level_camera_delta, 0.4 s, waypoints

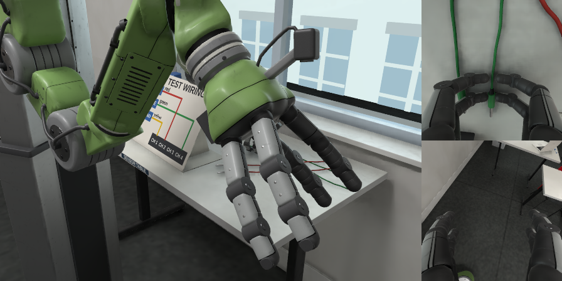R 93 189 287, 52 71 -48, -53 -18 -83, 126, tips 18 -74 147, 18 74 147, -18 74 147, -18 -74 147. L 182 610 1326, -1 100 0, -65 0 -76, 8, tips 18 12 131, 18 -12 130, -18 -13 131, -18 13 131. Base. Camera 609, 0 39 92, 100 0 0

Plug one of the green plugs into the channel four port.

R500500500r500500500 L500500500500499499492t500494500i500508500m500498500r500502500 B500500499
